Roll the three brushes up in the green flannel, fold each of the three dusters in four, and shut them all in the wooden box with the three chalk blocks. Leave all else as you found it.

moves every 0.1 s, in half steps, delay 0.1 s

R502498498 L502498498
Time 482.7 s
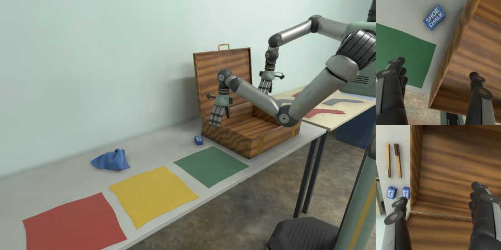C525 R625615629500600500441500419126t500425645i523574647m500574647r477574647e689513648 L546631558499600500558501581126t500576645i523426647m500426647r477426647e611603501

R516500510500504500500t500503500i500497500m500497500r500497500
R540504527500508500500t500505502i500497501m500497501r500497501
R557508539500510500500t500501500i500499500m500499500r500499500
R563508541500512500500t500503500i500497500m500497500r500497500
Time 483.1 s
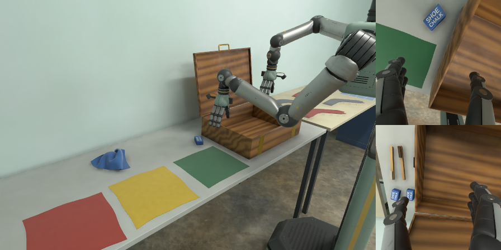C525 R630616633501600500438500421126t500428646i523571647m500571647r477571647e693514649 L546631558499600500559501581126t500576645i523426647m500426647r477426647e611603501

R563508541500512500500t500504499i500496499m500496499r500496499
R561508541500512500500t500503499
R559506541500512500500t500505499i500495499m500495499r500495499e558506507
R557506539500512500500t500507500i500495500m500495500r500495500e558506505
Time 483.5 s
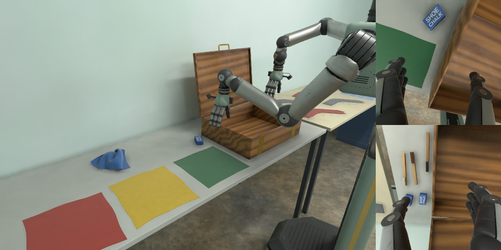C525 R643618643500600500431500427118t500431645i523567647m500567647r477567647e708516652 L546631558499600500559501581126t500576645i523426647m500426647r477426647e611603501

R559508539502512500500t500510500i500493500m500493500r500493500e558508503
R559508541502512500500t500509500i500494500m500494500r500494500e558510501
R559506541500512500500t500507499i500492500m500492500r500492500e556514499
R557508539500512500500t500506499e552514497
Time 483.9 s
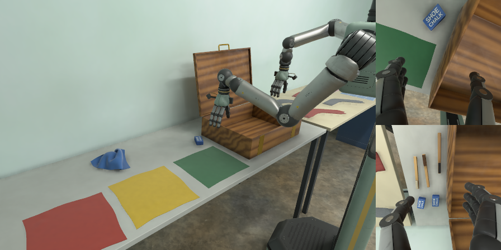C525 R656620652500600500425500434101t500441645i523559646m500559646r477559646e722518653 L546631558499600500559501581126t500576645i523426647m500426647r477426647e611603501

R550512533500510500500t500506499i500494500m500494500r500494500e540510495
R542518527500510500500t500506500i500494500m500494500r500494500
R534522524502508500500t500506500i500495500m500495500r500495500
R526530518t500507500i500494500m500494500r500494500
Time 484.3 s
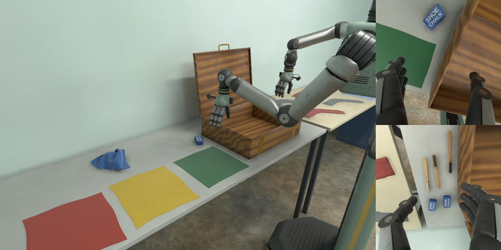C525 R667624660500600500420500440086t500448645i523551646m500551646r477551646e734522652 L546631558499600500559501581126t500576645i523426647m500426647r477426647e611603501

R518536512500502500500t500507500i500493500m500493500r500493500
R512540506t500507500e496524502
R510542504t500507500i500493500m500493500r500493500e494526502
R510542504502502500500t500507500e494522502 Le498498502
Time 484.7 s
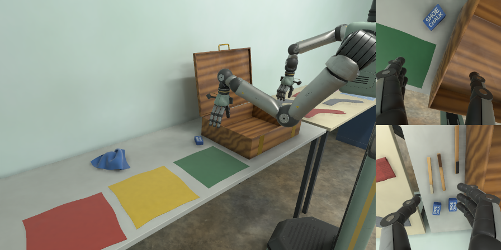C525 R670632662500600499419500441074t500454645i523545646m500545646r477545646e734525652 L546631558499600500559501581126t500576645i523426647m500426647r477426647e611603501

R510540504t500506500i500492500m500492500r500492500e492522502
R508540502t500504500i500495500m500495500r500495500e490520502
R508542502500502500500t500506500i500493500m500493500r500493500e486516502
R510542504i500495500m500495500r500495500e490516500
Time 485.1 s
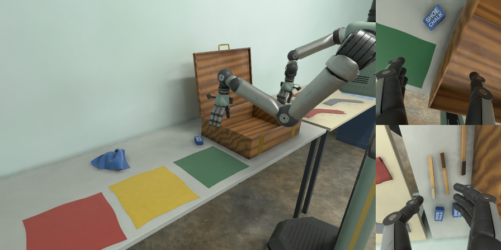C525 R672643664500600500418500442059t500460645i523538646m500538646r477538646e733530652 L546631558499600500559501581126t500576645i523426647m500426647r477426647e611602501

R510542504500502502500t500507500i500493500m500493500r500492500e490520502
R510540504t500509500i500491500m500491500r500491500e488520502
R508528502t500505500i500495500m500495500r500495500
R502510500t500505500i500495500m500495500r500495500
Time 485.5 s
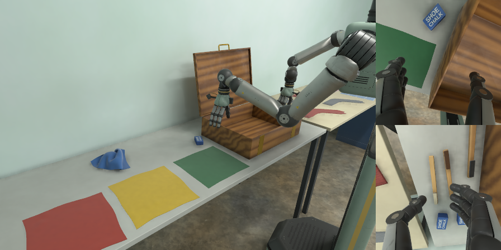C525 R674651665500600500418500443045t500467645i523530646m500530646r477530646e732533652 L546631558499600500559501581126t500576645i523426647m500426647r477426647e611603501

Rt500503499i500499500m500499500r500498500
Rt500509498i500496499m500496499r500496499
Rt500502500i500499500m500499500r500499500
Rt500502500i500499500m500499500r500499500
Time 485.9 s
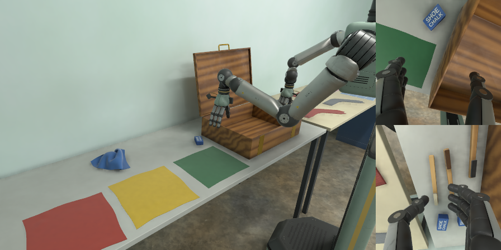C525 R674652665500600500418500443035t500474644i523527646m500527646r477526646e732534652 L546631558499600500559501581126t500576645i523426647m500426647r477426647e611603501

Rt500506499i500496500m500496500r500496500
Rt500501500i500499500m500499500r500499500
Rt500505499i500497500m500497500r500497500
Rt500497501i500501500m500501500r500502500
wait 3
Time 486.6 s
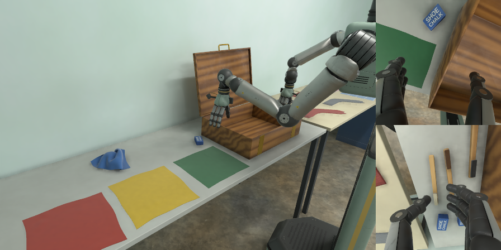C525 R674652665500600500418500443034t500474645i523525646m500525646r477526646e732534652 L546631558499600500559501581126t500576645i523426647m500426647r477426647e611603501

R502496494
hold
hold
R502500498
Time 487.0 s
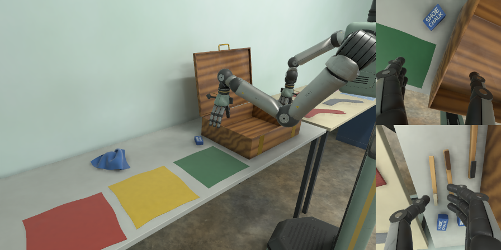C525 R674652665500600500418500443035t500473645i523526646m500526646r477526646e732534652 L546631558499600500559501581126t500576645i523426647m500426647r477426647e611603501

R508518502500502500500t500501500
R514536506500504498500t500504499i500498500m500498500r500498500
R514544506t500501500
R512544502502502500500t500503499i500499500m500499500r500499500e492530498
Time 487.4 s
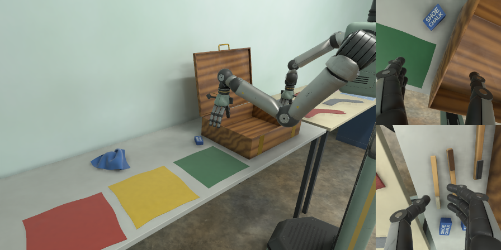C525 R676658666501600500417500444032t500475644i523525646m500525646r477525646e730537653 L546631558499600500559501581126t500576645i523426647m500426647r477426647e611603501

R510542500t500499500
R506538500r500499500
R500522498
R502506498500500500500
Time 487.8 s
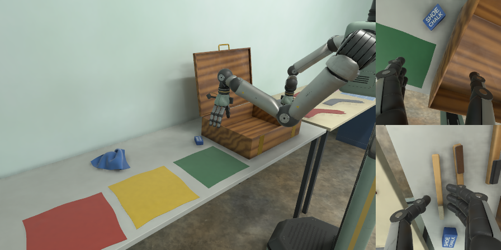C525 R678667667501600500417501445032t500475644i523524646m500524646r477524646e729542652 L546631558499600500559501581126t500576645i523426647m500426647r477426647e611602501

hold
hold
hold
R500498498
R500502498
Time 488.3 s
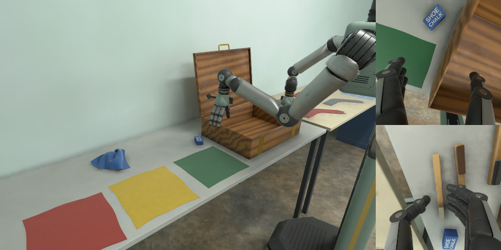C525 R678667667500600500417500445032t500474644i523524646m500524646r477524646e729542652 L546631558499600500559501581126t500576645i523426647m500426647r477426647e611602501

R500504496
R500504496
R500504498
R502504498
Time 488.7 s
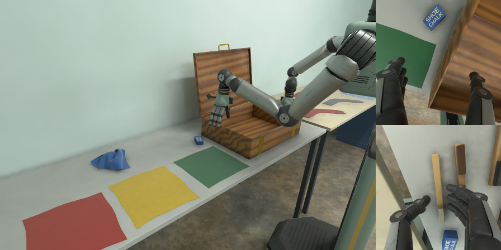C525 R678668667500600500417500445032t500474644i523524646m500524646r477524646e728542652 L546631558499600500559501581126t500576645i523426647m500426647r477426647e611602501

R502504498
R500504496
R500504496
R500504498
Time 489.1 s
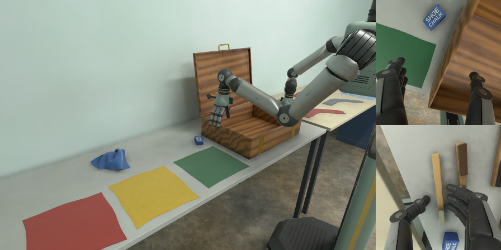C525 R678669667501600500417500445032t500474644i523524646m500524646r477524646e727543652 L546631558499600500559501581126t500576645i523426647m500426647r477426647e611602501

R500504498500500502500
R500498498500500500500t500499501r500501501
R500498498500500500500t500502500i500499500m500499500r500499500
R500498498t500505499i500498500m500498500r500498500
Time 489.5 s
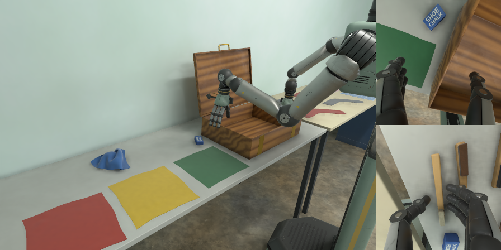C525 R678670667501600500417500445032t500474645i523524646m500524646r477524646e727543652 L546631558499600500559501581126t500576645i523426647m500426647r477426647e611602501

Rt500507498i500497499m500497499r500497499
Rt500507498i500497499m500497499r500496499
Ri500497500m500497500
Rt500497502i500502501m500502501r500501501
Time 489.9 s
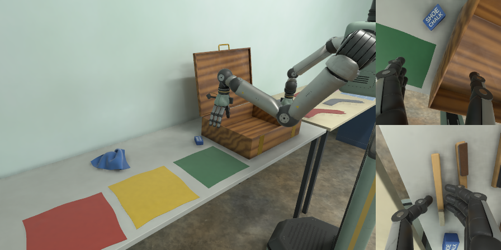C525 R678670667500600500417500445024t500480643i523521645m500521645r477521646e727543652 L546631558499600500559501581126t500576645i523426647m500426647r477426647e611602501

Rt500499502i500499501m500499501r500499501
Rt500501502i500497501m500497501r500497501
Rt500503501
Rt500504500i500495500m500495500r500495500
Rt500505500i500495500m500495500r500495500
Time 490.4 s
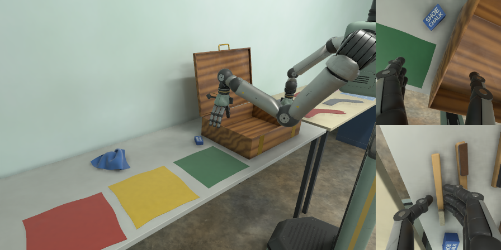C525 R678670667500600500417500445020t500481645i523518647m500518647r477518647e727543652 L546631558499600500559501581126t500576645i523426647m500426647r477426647e611602501

Rt500505500i500495500m500495500r500495500
Rt500505500i500495500m500495500r500495500
Rt500505500i500495500m500495500r500495500
Rt500501500i500494500m500494500r500499500
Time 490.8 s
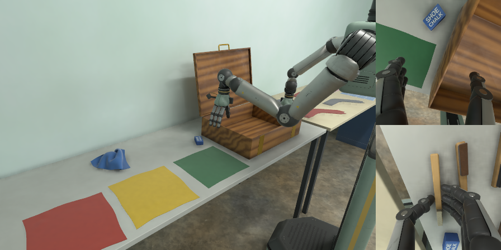C525 R678669667500600500417500445011t500484646i523513647m500513647r477513647e727543652 L546631558499600500559501581126t500576645i523426647m500426647r477426647e611602501

Rt500503499i500499499m500499499r500499499
Rt500507497i500498498m500498498r500497498
Rt500511496i500496498m500496498r500495498
Rt500512495i500495498m500495498r500494498
hold
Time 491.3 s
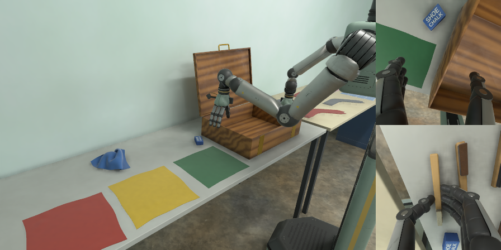C525 R678670667500600500417500445010t500485645i523513647m500513646r477512646e727543652 L546631558499600500559501581126t500576645i523426647m500426647r477426647e611602501

Ri500494498
Rm500494498
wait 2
R500488498
R500480498
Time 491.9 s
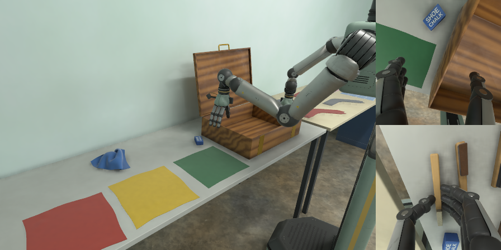C525 R678670667500600500417500445010t500485645i523513647m500512647r477512646e727543652 L546631558499600500559501581126t500576645i523426647m500426647r477426647e611602501

R500474498
R502474498
R502474498
R500474498
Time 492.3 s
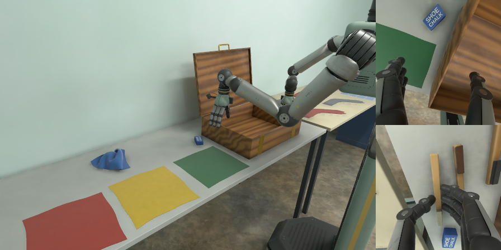C525 R678665667500600500417500445010t500485645i523513647m500512647r477512647e730541652 L546631558499600500559501581126t500576645i523426647m500426647r477426647e611602501

R500474498
R502478498
R502484498
hold
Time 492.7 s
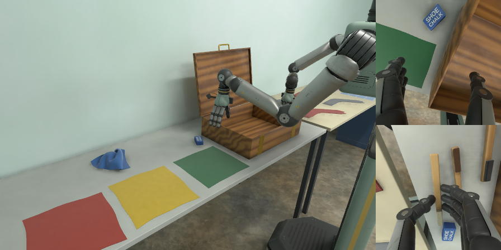C525 R678660667500600500417500445010t500485645i523513647m500512647r477512647e733539652 L546631558499600500559501581126t500576645i523426647m500426647r477426647e611602501

R500498496
hold
hold
hold
R502468492
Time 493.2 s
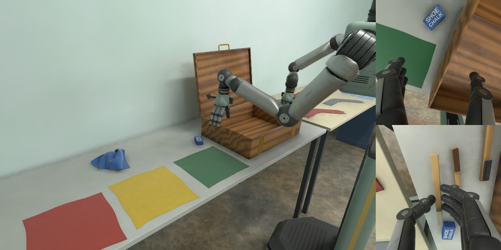C525 R678660667500600500417500445010t500485645i523513647m500512647r477512647e732539652 L546631558499600500559501581126t500576645i523426647m500426647r477426647e611602501

R502438488
R502426486
R504430484
R500434482
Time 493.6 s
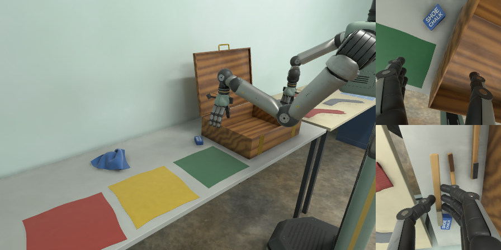C525 R678646664500600500416500445010t500485645i523513647m500512647r477512647e739534651 L546631558499600500559501581126t500576645i523426647m500426647r477426647e611602501

R496440476500498500500
R490448466500494500500
R485460456500490500500e492486504
R477470444500484498500
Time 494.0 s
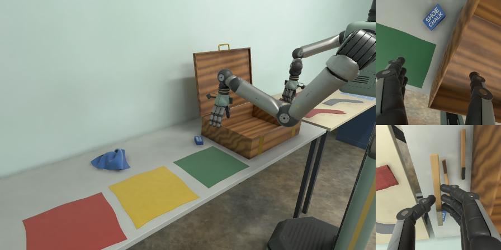C525 R676636659499600500418500442009t500485645i523513647m500512647r477512647e742532650 L546631558499600500559501581126t500576645i523426647m500426647r477426647e611602501

R471478436500480500500
R467486430500480500500
R467490426500480500500
R465488424500480500500
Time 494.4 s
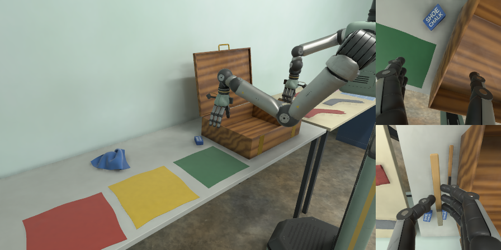C525 R669632643500600501429500430009t500485645i523513647m500512647r477512647e735531652 L546631558499600500559501581126t500576645i523426647m500426647r477426647e611602501

R467488430500480500500
R481494456e462494507
R494498482498496500500
hold
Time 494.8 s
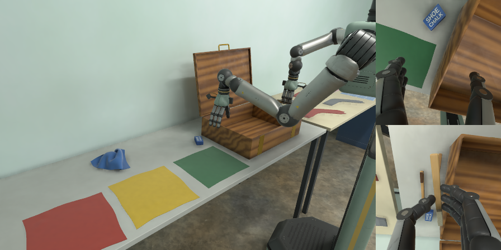C525 R664631634500600501435500424009t500485645i523513647m500512647r477512647e729530653 L546631558499600500559501581126t500576645i523426647m500426647r477426647e611602501

hold
hold
hold
B501503500
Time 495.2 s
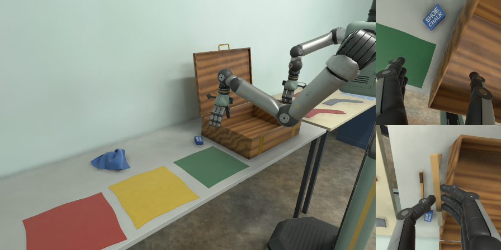C525 R664631634499600500435499424009t500485645i523513647m500512647r477512647e729530653 L546631558499600500559501581126t500576645i523426647m500426647r477426647e611602501

B503510500
B506521500
B508533499
R494496492502500498500 B511543499
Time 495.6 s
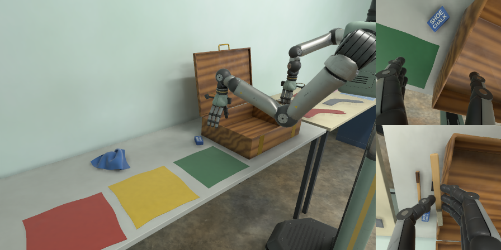C525 R658631629499600499435499424009t500485645i523513647m500512647r477512647e722530648 L540631553499600499559501581126t500576645i523426647m500426647r477426647e605602496

B513551500
R500496496 B515557500
B516561499
B517564499
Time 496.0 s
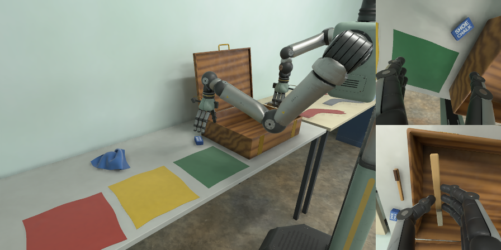C525 R641630615500600500435500424009t500485645i523513647m500512647r477512647e708530636 L523631539499600500559501581126t500576645i523426647m500426647r477426647e591602484

B517562499
B516561499
B515557500
B513550500
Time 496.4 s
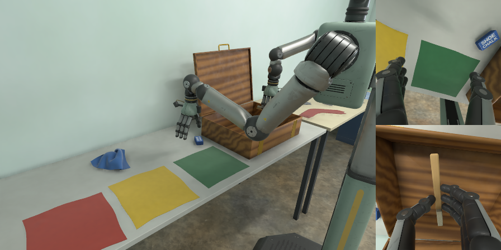C525 R620631598500600500435500424009t500485645i523513647m500512647r477512647e687530618 L502631522499600500559501581126t500576645i523426647m500426647r477426647e569602467

B511541500
B508531499
B506521500
B503510500
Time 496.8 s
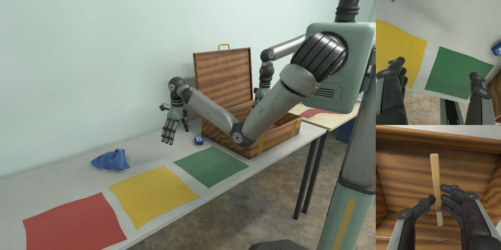C525 R607630586500600500435501424009t500485645i523513647m500512647r477512647e672530606 L488631511500600500559500581126t500576645i523426647m500426647r477426647e554602455

R504500502
hold
hold
hold
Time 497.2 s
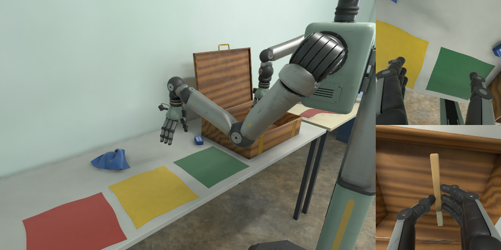C525 R606631586500600500435500424009t500485645i523513647m500512647r477512647e670530605 L488631511499600500559501581126t500576645i523426647m500426647r477426647e552602453

hold
hold
L500496498
L502490504500502504500
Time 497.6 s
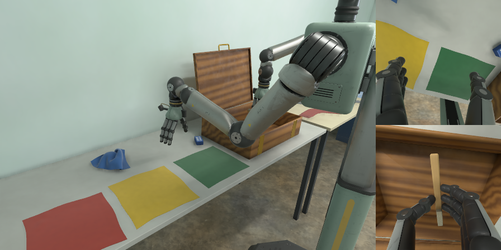C525 R606631586500600500435500424009t500485645i523513647m500512647r477512647e670530605 L487631511499600500559501581126t500576645i523426647m500426647r477426647e552602453

L500482510502502508500
L496472516504504510500
L496460522504506514500
L496450528504508518500
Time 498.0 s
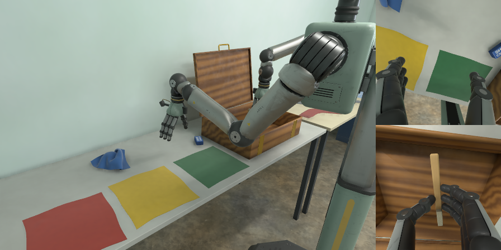C525 R606631586500600500435500424009t500485645i523513647m500512647r477512647e670530605 L487625515492600502561504579126t500576645i523426647m500426647r477426647e551602454

L501442536506510522500
L505434542508510524500
L513424548508512526500
L519418552510516530500
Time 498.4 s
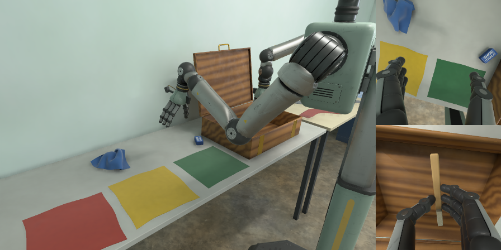C525 R606631586500600500435500424009t500485645i523513647m500512647r477512647e670530605 L487611524475596508566511574126t500576645i523426647m500426647r477426647e548599454

L519416548509524536500
L496434526497536544500
L464468497481548546500
L438496471469554546500
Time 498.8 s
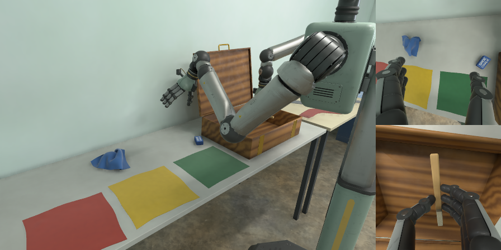C525 R606631586500600500435500424009t500485645i523513647m500512647r477512647e670530605 L487598531452586515575531559126t500576645i523426647m500426647r477426647e543597452

L431508461461558545500
L437514457453560543500
L445518455449562539500
L451524451443566537500
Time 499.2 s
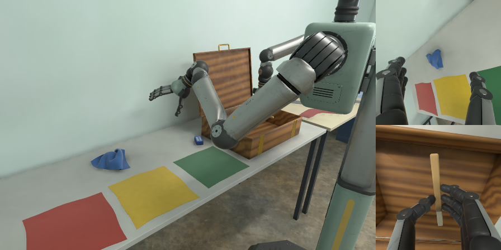C525 R606631586500600500435500424009t500485645i523513647m500512647r477512647e670530605 L473600524432572514573568508126t500576645i523426647m500426647r477426647e533595437

L459534443436570533500
L467542440432572527500e467466418
L490532482444574523500e459450447
L519502552476564512500e450440491
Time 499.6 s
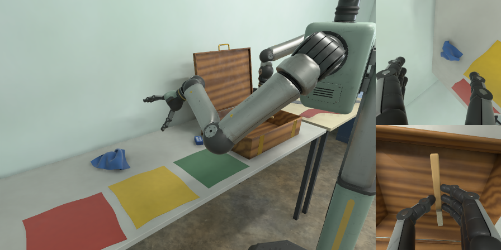C525 R606630586500600500435500424009t500485645i523513647m500512647r477512647e670530605 L465608514425562523536567435126t500576645i523426647m500426647r477426647e523585415

L543478599500552502500e452442529
L556474609508544496500e455438541
L559482591506540492500e459434537
Rt500509496 L557488569502538490500e460428533
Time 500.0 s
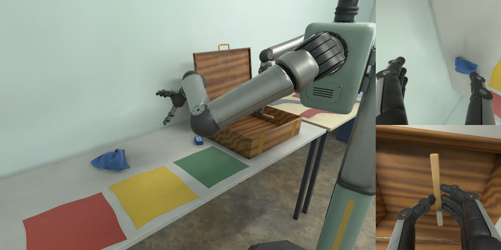C525 R606631586500600500435500424009t500485645i523513647m500512647r477512647e670530605 L474605533436562545514568428126t500576645i523426647m500426647r477426647e515575420

L553494547496534488500e462424529
L544502525492530486500e468422526
L536508507488526484500e472418522
L524512488482520482500e476420518
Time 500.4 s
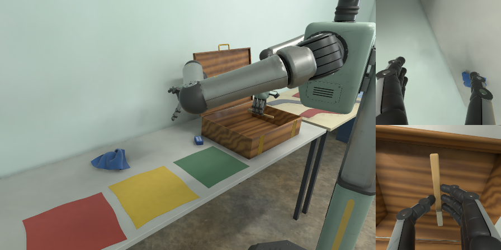C525 R606631586500600500435500424010t500485645i523512647m500512647r477512647e670530605 L485606542456571555501562422126t500576645i523426647m500426647r477426647e506555426

L514512472480514482500e480416514
L503512458478508484500e484420508
L493508444476502484500e490420510
L487504432474496484500e494426508
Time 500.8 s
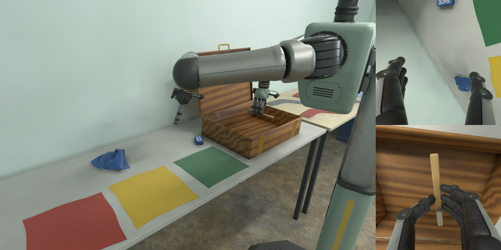C525 R606630586500600500435500424010t500485645i523512647m500512647r477512647e670530605 L486609533468583545502548412126t500576645i523426647m500426647r477426647e502538427

L481498424474492484500e496426504
L475494418474488484500e500428502
L471488414476486486500e502434500
L473482414478482488500e506436496
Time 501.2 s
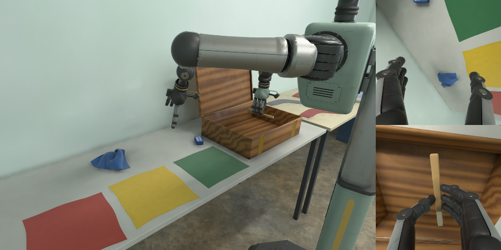C525 R606630586500600500435500424010t500485645i523512647m500512647r477512647e670529605 L481609516475593526514530406126t500576645i523426647m500426647r477426647e502522426

L473478412478478488500e508440496
L475474416480478488500e508450496
L477470420482478490500e510448496
L481472422484478492500e510454496
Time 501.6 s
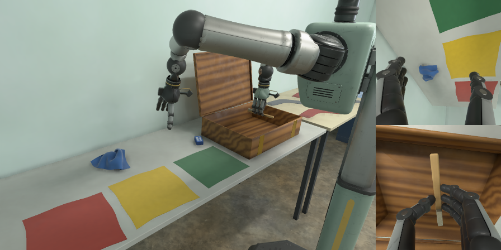C525 R606630586500600500435500424010t500485645i523512647m500512647r477512647e670530605 L476604497481598509532515406126t500576645i523426647m500426647r477426647e504510423

L485470430486478492500e510460496
L487470436488478492500e510464498
L489472444490480494500e510470498
L491474450490482496500e510472500
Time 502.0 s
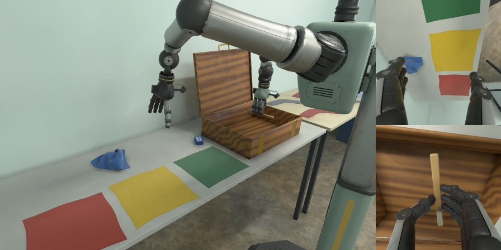C525 R606631586500600500435500424010t500485645i523512647m500512647r477512647e670530605 L473598485485599499545506411126t500576645i523426647m500426647r477426647e506503421

L493478456492484496500e508478500
L496482466494488496500e506484500
L498486474496490496500e504490502
L500490482498492498500e502492504
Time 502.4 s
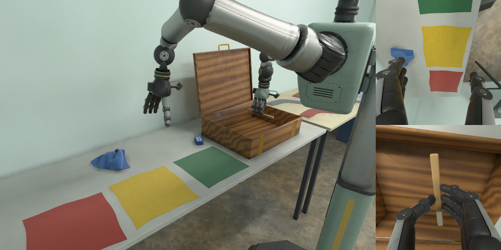C525 R606630586500600500435500424010t500485645i523512647m500512647r477512647e670530605 L471594477488599492555500416126t500576645i523426647m500426647r477426647e507498419

L502494490
hold
hold
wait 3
L502498496
